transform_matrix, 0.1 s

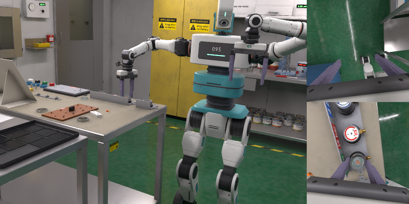R 193 -535 43, 1 0 -100, -93 36 0, 59. L 382 219 271, 0 0 -100, 0 -100 0, 128. Base. Camera 1797 490 512, -86 -45 -25, -47 88 5
right matrix: -0.362 -0.932 0.005 0.193 -0.932 0.362 0.003 -0.535 -0.004 -0.004 -1.000 0.043; gripper: 0.059
left matrix: 1.000 0.001 0.000 0.382 0.001 -1.000 -0.001 0.219 0.000 0.001 -1.000 0.271; gripper: 0.128
base: 0.000 0.000 0.000

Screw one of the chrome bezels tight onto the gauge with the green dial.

right matrix: -0.361 -0.932 0.006 0.194 -0.932 0.361 0.002 -0.536 -0.004 -0.005 -1.000 0.043; gripper: 0.071
left matrix: 1.000 0.001 0.000 0.382 0.001 -1.000 -0.001 0.219 0.000 0.001 -1.000 0.272
